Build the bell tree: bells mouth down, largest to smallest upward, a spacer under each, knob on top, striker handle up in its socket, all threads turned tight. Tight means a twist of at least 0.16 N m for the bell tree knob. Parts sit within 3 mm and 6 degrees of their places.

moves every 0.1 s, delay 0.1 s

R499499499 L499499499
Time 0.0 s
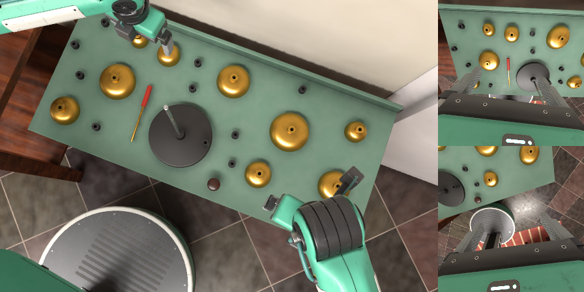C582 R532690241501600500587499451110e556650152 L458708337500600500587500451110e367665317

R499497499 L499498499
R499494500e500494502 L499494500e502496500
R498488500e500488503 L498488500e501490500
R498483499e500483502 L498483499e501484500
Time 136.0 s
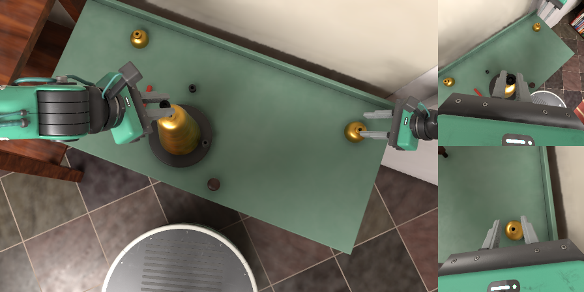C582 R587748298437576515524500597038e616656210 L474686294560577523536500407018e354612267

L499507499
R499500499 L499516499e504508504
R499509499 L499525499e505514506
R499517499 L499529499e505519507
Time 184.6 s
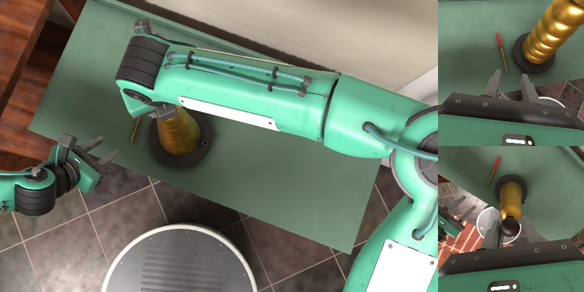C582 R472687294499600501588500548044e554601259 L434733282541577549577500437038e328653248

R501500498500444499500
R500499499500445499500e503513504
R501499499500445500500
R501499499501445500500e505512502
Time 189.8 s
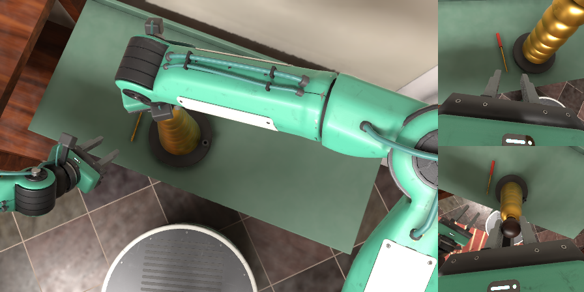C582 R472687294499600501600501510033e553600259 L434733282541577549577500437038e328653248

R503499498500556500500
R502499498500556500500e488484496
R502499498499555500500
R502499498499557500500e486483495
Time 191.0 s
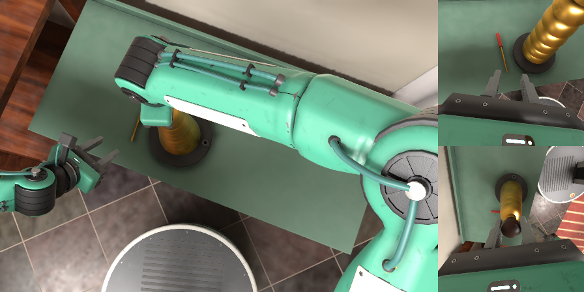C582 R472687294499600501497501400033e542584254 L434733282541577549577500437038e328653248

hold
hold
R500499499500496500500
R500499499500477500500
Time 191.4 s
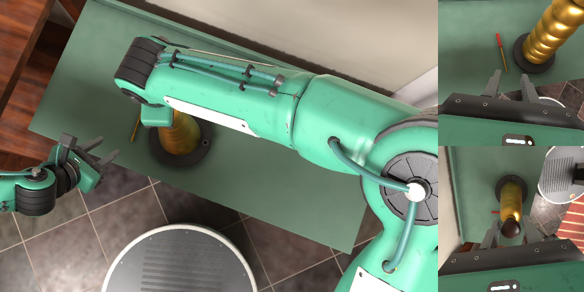C582 R473687294500600501497501400044e542584254 L434733282541577549577500437038e328653248

R501499499500456500500e513518508
R502500499500446500500
R502500499500443500500e513520508
R501500498500443500500
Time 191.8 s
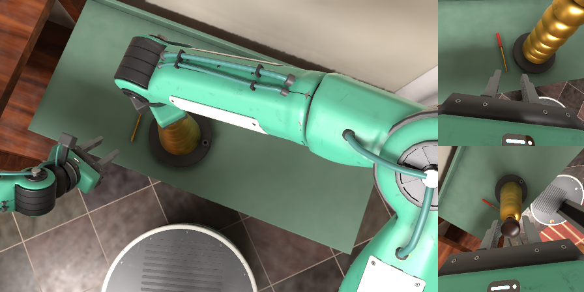C582 R472687294500600501556501417044e547589256 L434733282541577549577500437038e328653248

R500499499500442500500e510518506
R501499499500442500500
R501499499500443500500e508518506
R501500499501444500500
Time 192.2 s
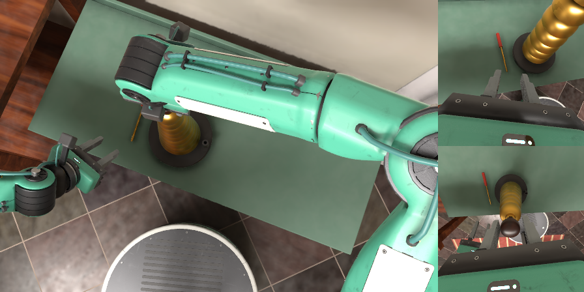C582 R472687294500600501599500485044e551597258 L434733282541577549577500437038e328653248

R501500499501442500500e506516505
R501500498500442500500
R501498498500443500500e505515504
R501499499500443500500
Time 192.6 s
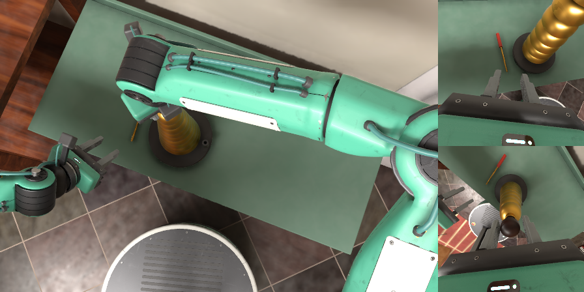C582 R472687294500600501577500563044e555603260 L434733282541577549577500437038e328653248

R501499499501447500500e503511503
R501500499501466500500
hold
R501499498500498500500
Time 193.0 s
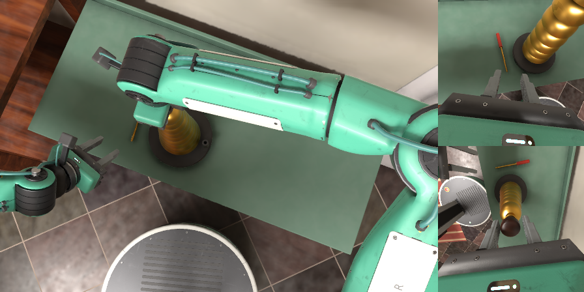C582 R472687294499600501527499596044e557607261 L434733282541577549577500437038e328652248

hold
hold
R501499499500500500460
R501499499500500500460
R501500499500500500466
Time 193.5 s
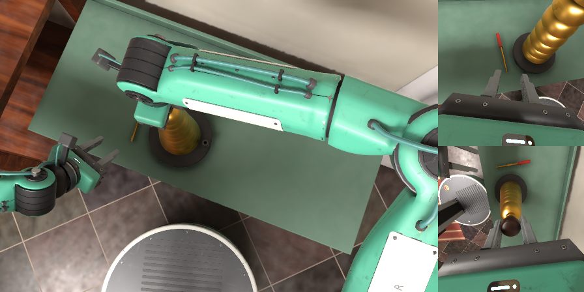C582 R472687294500600501526499596033e557607261 L434733282541577549577500437038e328653248

hold
R501500499500504500500
R501500499500521500500
R501500499500539500500e495493499
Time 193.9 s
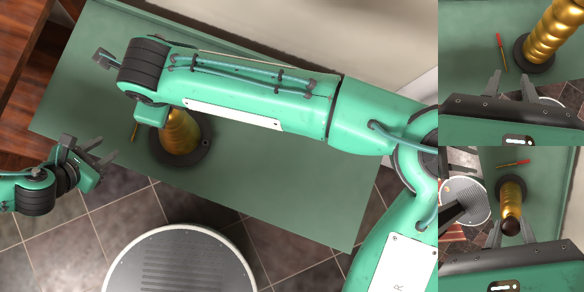C582 R472687294500600501531499595032e557607261 L434733282541577549577500437038e328653248

R501500499500548500500
R501500499500551500500e494489498
R501500500500551500500
R501500500500551500500e493489498
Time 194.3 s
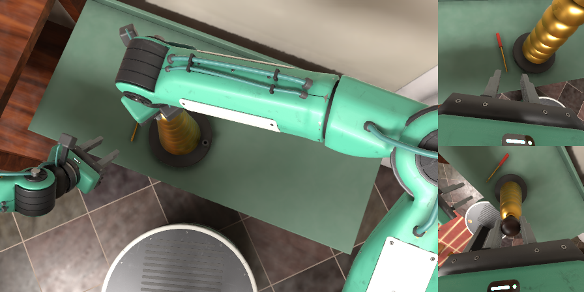C582 R472687294500600501585500553032e555604260 L434733282541577549577500437038e328653248

R502500500500551501500
R502500500500551501500e493486496
R502500500500551500500
R502499500500551500500
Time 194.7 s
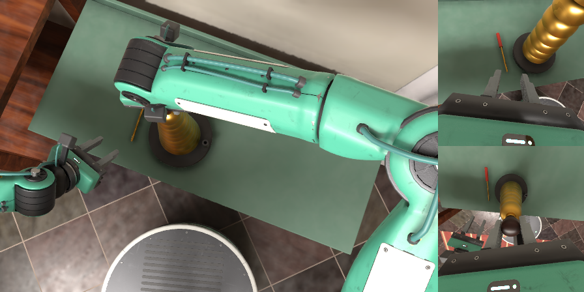C582 R472687293500600501598500483032e552598259 L434733282541577549577500437038e328653248

R503499500500551500500e491487496
R503499500500551500500
R503499500500551500500e488485495
R504499500500550500500
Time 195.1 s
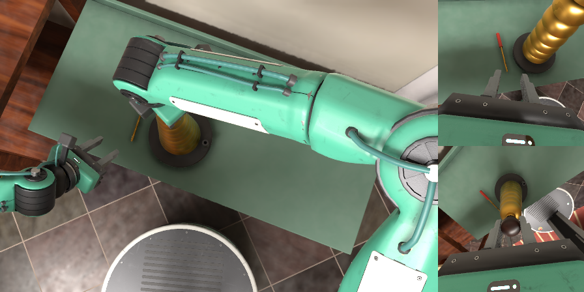C582 R472687294500600501561501421032e548592257 L434733282541577549577500437038e328653248

R504499500500550500500e486484494
R504499499500548500500e485484494
R504499499500531499500
R503499498500513499500
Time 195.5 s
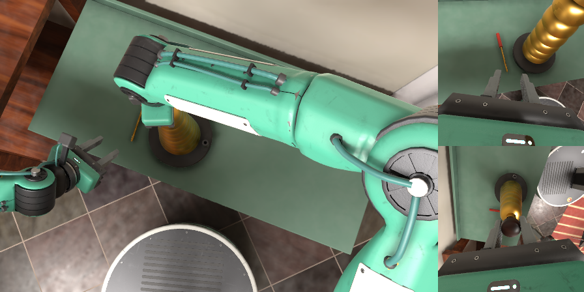C582 R472687294499600501498501400033e543585254 L434733282541577549577500437038e328653248

hold
hold
R502499499500500500511
hold
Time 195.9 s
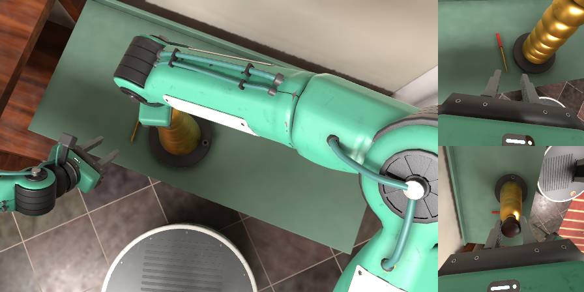C582 R472687294500600501493501400032e542584254 L434733282541577549577500437038e328653248

hold
hold
R500499498500497500500
R500499498501478500500
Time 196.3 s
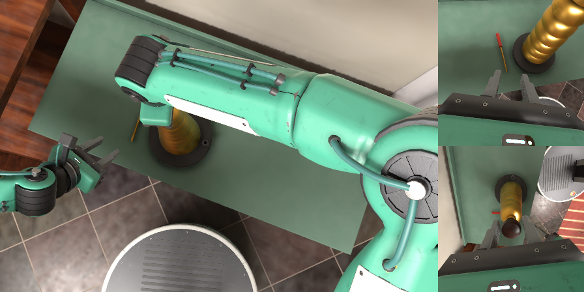C582 R472687294500600501493501400043e542584254 L434733282541577549577500437038e328653248

R501500498501458500500
R502500499500448500500e514519508
R502500499500446500500
R501499499500446500500e511518507
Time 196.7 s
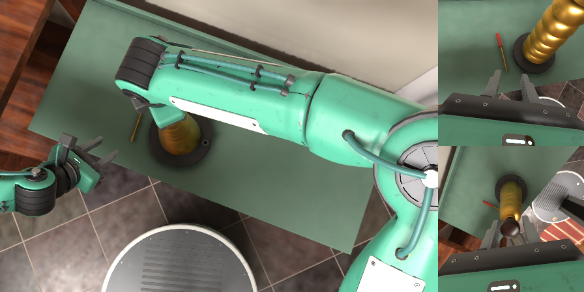C582 R472687294500600501550501414043e547589256 L434733282541577549577500437038e328653248

R501499499500446500500
R501499499501446500500e508517506
R501500499500445500500
R501499499500446500500e506516505
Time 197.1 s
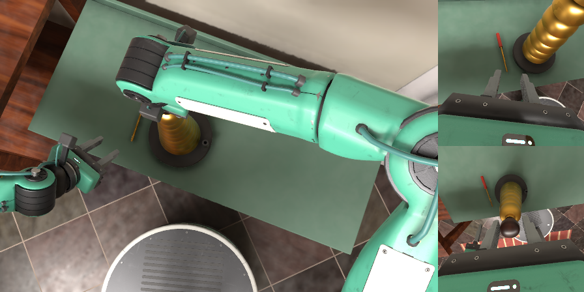C582 R472687294500600501597501474043e551596258 L434733282541577549577500437038e328653248

R501500499500449500500
R501499498501468500500
R501499498501487500500
hold
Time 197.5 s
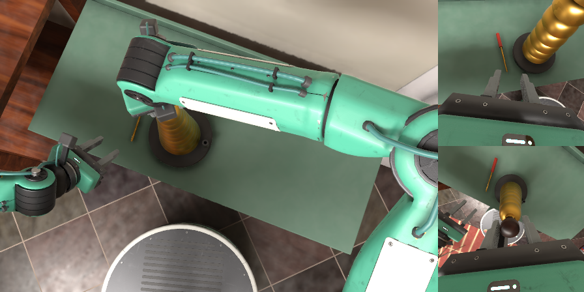C582 R472687294499600501595500532043e554602260 L434733282541577549577500437038e328653248

hold
R501500499500501500460
R501500499500500500460
R501499499500500500460
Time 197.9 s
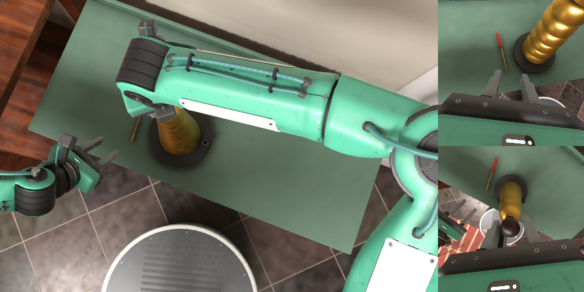C582 R472688294499600501595500532035e554602260 L434733282541577549577500437038e328653248

R502499499500500500490
R502499499500504500490
R502499499500522500490e495494499
R502499500500543500500
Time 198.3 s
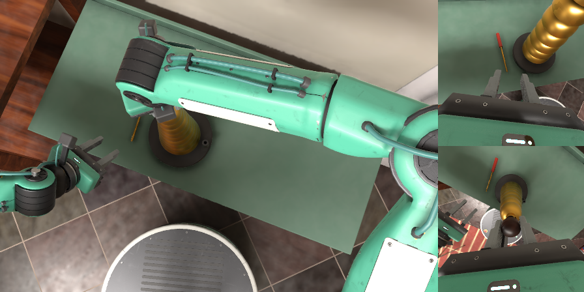C582 R472688294499600501596500528033e554602260 L434733282541577549577500437038e328653248

R502499500500555500500e491486497
R502499500500557500500
R503499500500557500500e489485496
R503499499500558500500
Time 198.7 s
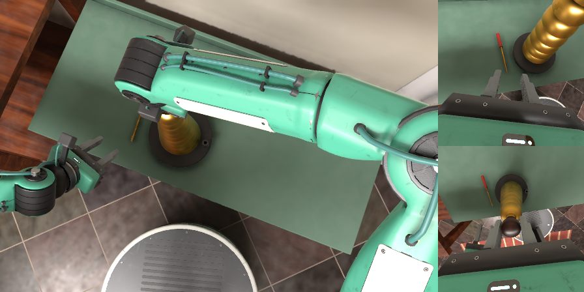C582 R472688294500600501590501456033e551596259 L434733282541577549577500437038e328653248

R503499499500558500500e487484495
R502499498500557500500
R502499498499557500500e484483494
R501499498499552500500
